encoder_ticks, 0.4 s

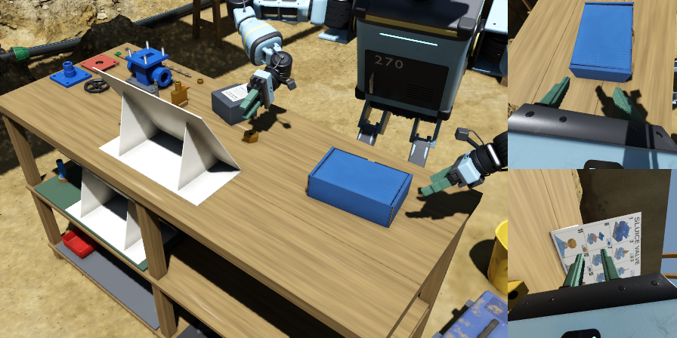R joints 124 79 -122 136 -6 -62 11, 526 -356 149, 96 -9 -27, 27 -2 96, 30. L joints 95 49 -64 88 108 -70 -70, 579 195 126, 11 -68 -72, -97 10 -24, 80. Torso joints 421. Base. Camera 1605 219 924, -69 -35 -63, -46 89 1
3462,2941,665,3594,1975,1346,2171,30,3125,2603,1324,3045,3279,1255,1256,80,421,0,0,2048

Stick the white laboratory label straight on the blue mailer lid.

3463,2940,666,3603,1976,1331,2171,30,3124,2609,1325,3054,3280,1257,1258,80,421,-24,13,2003
